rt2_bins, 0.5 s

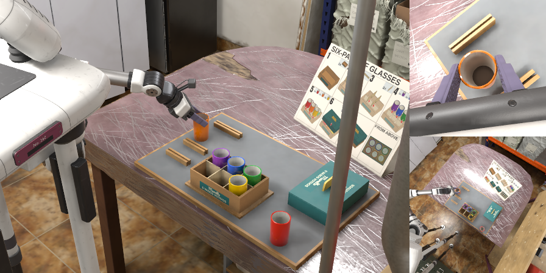R 772 -116 98, 51 -47 -72, -68 -73 0, 53. Base. Camera -666 -967 1175, 71 41 -57, 50 -87 -1

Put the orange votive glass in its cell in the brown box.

0 120 120 188 128 128 126 147 128 128 128
